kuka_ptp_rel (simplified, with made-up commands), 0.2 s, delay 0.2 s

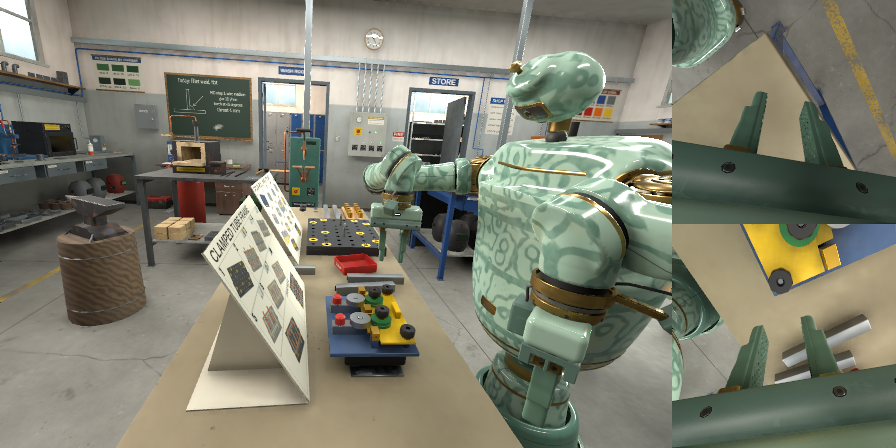R joints 90 21 -76 115 -139 129 147, 392 -41 1001, 0 1 -100, 98 -19 0, 33. L joints 92 89 -80 137 130 -113 -142, 321 361 986, 0 0 -100, 74 68 0, 33. Torso joints 301. Base. Camera 590 623 1264, -9 -96 -27, -100 8 5

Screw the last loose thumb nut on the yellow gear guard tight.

R: PTP_REL {A1 -1.46, A2 4.89, A3 -0.50, A4 3.70, A5 0.36, A6 -1.89, A7 -3.85}
L: PTP_REL {A1 0.00, A2 0.01, A3 0.00, A4 -0.11, A5 0.02, A6 0.01, A7 -0.12}
